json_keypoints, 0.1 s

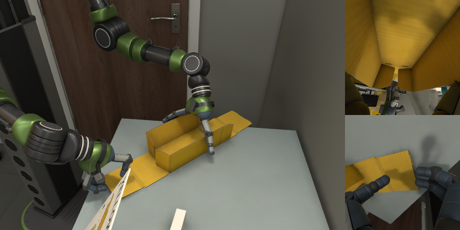R 447 -192 858, 19 18 -96, -63 -73 -26, 44, tips 0 -31 130, 12 30 131, -12 29 130. L 564 49 865, -20 -42 -88, 93 -37 -3, 126, tips 0 100 129, 12 -103 128, -12 -101 130. Base. Camera 818 -578 1476, -35 72 -61, 90 43 -1
{"right": {"points": [423.3, -214.0, 973.6, 466.9, -169.1, 866.3, 426.4, -215.6, 849.5], "thumb": [0.0, -31.1, 129.6], "index": [11.5, 30.4, 130.9], "middle": [-11.5, 29.5, 130.4]}, "left": {"points": [587.6, 99.9, 970.9, 631.7, 22.0, 862.7, 496.2, 76.3, 866.9], "thumb": [0.0, 100.3, 128.7], "index": [11.5, -103.2, 127.8], "middle": [-11.5, -100.7, 129.6]}, "base": [0.0, 0.0, 0.000]}

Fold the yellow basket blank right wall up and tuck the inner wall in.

{"right": {"points": [430.2, -212.1, 954.3, 466.6, -174.1, 841.8, 423.4, -220.0, 830.6], "thumb": [0.0, -31.1, 129.7], "index": [11.5, 29.7, 130.5], "middle": [-11.5, 29.3, 130.4]}, "left": {"points": [586.0, 101.0, 960.1, 629.0, 20.8, 853.0, 493.6, 75.6, 857.3], "thumb": [0.0, 104.1, 124.7], "index": [11.5, -100.8, 129.8], "middle": [-11.5, -102.9, 128.2]}}
